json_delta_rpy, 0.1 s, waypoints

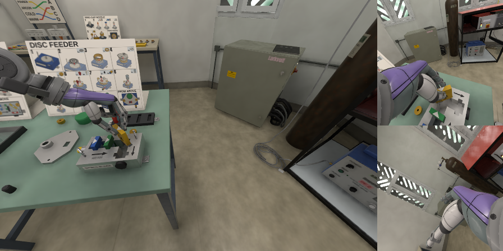R 454 -298 496, 96 27 5, 28 -95 -11, 96, tips 15 -12 123, 21 106 124, 4 106 125, -13 107 122. L 482 158 107, -26 -26 -93, -70 72 0, 7, tips 15 -35 124, 24 -57 126, 6 -57 125, -11 -43 55. Base. Head -7 43. Camera 194 -10 368, 72 -9 -69, -12 -99 0

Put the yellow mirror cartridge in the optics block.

{"left": {"position": {"x": 0.2, "y": 0.1, "z": 1.0}, "rotation": {"roll": 0.0, "pitch": 0.1, "yaw": 0.1}, "grip": 0.00, "thumb": {"thumb_x": 1.9, "thumb_y": -14.9, "thumb_z": -4.6}, "index": {"index_x": -1.7, "index_y": 8.9, "index_z": -3.1}, "middle": {"middle_x": -0.4, "middle_y": 5.9, "middle_z": -2.6}, "ring": {"ring_x": 0.5, "ring_y": 0.4, "ring_z": 0.3}}, "base": {"forward": 0.1, "left": -0.2, "turn_left": 0.0}}
